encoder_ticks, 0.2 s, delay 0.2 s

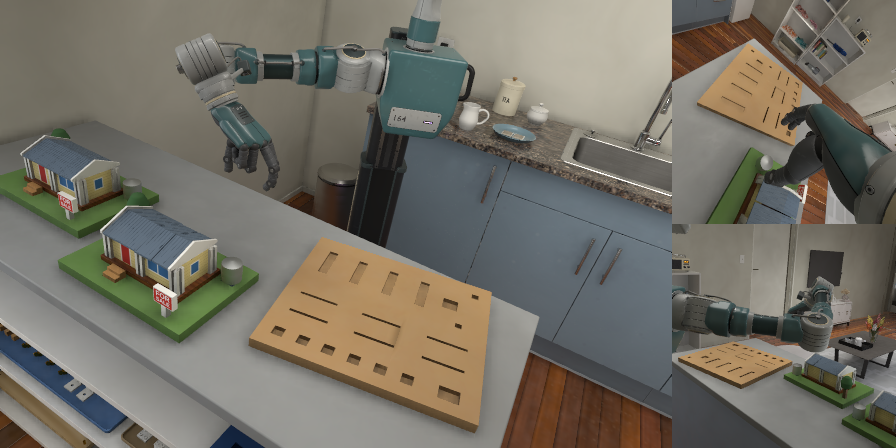R joints 68 78 -51 91 114 -83 -48, 484 -362 1104, -1 0 -100, 47 88 -1, 80, tips 15 -1 125, 24 94 126, 7 94 125, -10 40 66, -21 39 59. Torso joints 728. Base. Camera 1323 -265 1538, -85 9 -53, 1 99 15
2822,2938,1464,3088,3340,1102,1499,80,15,-1,125,24,94,126,7,94,125,-10,40,66,-21,39,59,728,0,0,2048

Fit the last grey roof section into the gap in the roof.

done
